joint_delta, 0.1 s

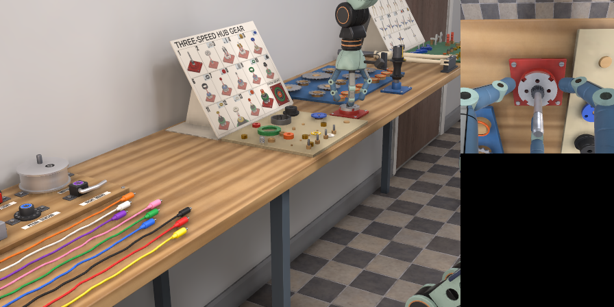R joints 9 30 102 2 38 -80, 472 -80 53, 0 0 -100, 35 93 0, 64, tips 0 -40 146, 34 20 146, -35 20 146. Torso joints 244. Base. Camera -612 1503 551, 67 -66 -33, -71 -70 -4

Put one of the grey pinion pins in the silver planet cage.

R479455521493523542478t500511500i491495500m509495500 B500500500
